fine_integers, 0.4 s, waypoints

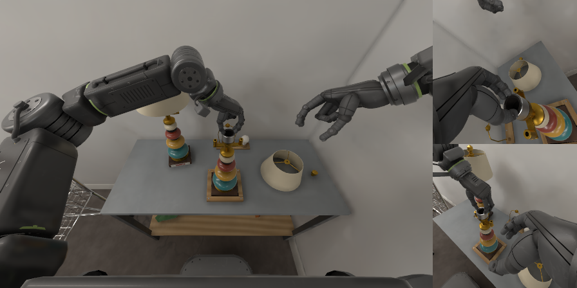R 366 -207 450, -31 48 -82, 93 32 -17, 48, tips 12 8 105, 20 69 105, 5 70 106, -8 33 55, -18 33 50. L 452 -40 365, 0 1 -100, -29 96 1, 25, tips 13 -20 105, 20 -57 106, 5 -59 106, -8 -34 55, -18 -33 50. Base. Head 0 48. Camera 132 -2 657, 67 0 -74, 0 -100 0
36566,-20711,44989,-15390,-20332,-2751,4839,1207,846,10468,1961,6928,10549,511,6961,10554,-811,3343,5547,-1798,3313,4989,45250,-4034,36524,-4662,31027,110,2488,1282,-2046,10476,1952,-5697,10565,547,-5892,10622,-823,-3408,5524,-1773,-3279,4985,0,0,0,9,8361

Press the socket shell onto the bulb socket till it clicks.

36562,-20689,44997,-15390,-20334,-2751,4826,1223,845,10466,1957,6927,10551,512,6953,10554,-803,3343,5490,-1782,3330,4938,45263,-3937,35863,-4663,31030,119,2204,1279,-2204,10480,1949,-5715,10490,547,-5566,10545,-825,-3410,5496,-1751,-3282,4992,4,-6,-4,11,8360
